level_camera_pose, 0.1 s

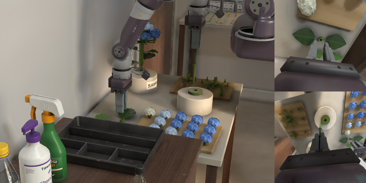R 238 469 1684, 1 100 0, -30 0 -95, 7. L -45 663 1508, 0 100 0, -30 0 -96, 24. Base. Camera 1446, 1 37 93, 100 -2 0
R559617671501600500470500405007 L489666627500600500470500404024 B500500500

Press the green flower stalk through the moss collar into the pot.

R560618665501600500470500405000
